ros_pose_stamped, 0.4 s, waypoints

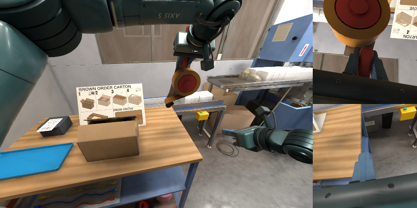R 481 -236 183, 75 35 -57, 42 -91 -1, 0. L 562 -30 439, 74 20 -64, -19 98 10, 22. Base. Head 8 30. Camera 119 10 506, 86 12 -50, 14 -99 0
right_pose: {position: {x: 0.4814, y: -0.2363, z: 0.1833}, orientation: {x: -0.864, y: -0.189, z: -0.455, w: 0.103}}
right_gripper: {position: 0.0000}
left_pose: {position: {x: 0.5622, y: -0.0301, z: 0.4395}, orientation: {x: -0.065, y: 0.903, z: 0.083, w: 0.417}}
left_gripper: {position: 0.0219}
base: {forward: 0.0000, left: 0.0000, turn_left: 0.000}
head: {pan: 0.139, tilt: 0.523}

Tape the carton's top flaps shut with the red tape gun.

right_pose: {position: {x: 0.4811, y: -0.2348, z: 0.1838}, orientation: {x: -0.864, y: -0.190, z: -0.455, w: 0.102}}
left_pose: {position: {x: 0.5617, y: -0.0281, z: 0.4406}, orientation: {x: -0.066, y: 0.903, z: 0.081, w: 0.418}}
left_gripper: {position: 0.0000}
base: {forward: -0.0068, left: 0.0272, turn_left: 0.125}
head: {pan: 0.137, tilt: 0.523}
